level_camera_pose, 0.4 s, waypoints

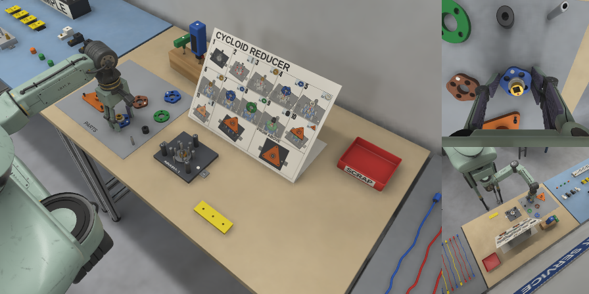R -339 813 797, 0 100 0, -59 0 -81, 58. Base. Camera 831, -1 77 64, 100 2 0
R415703449500600500441500419058 B500500500

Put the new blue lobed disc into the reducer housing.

R415703449500600500441500419048
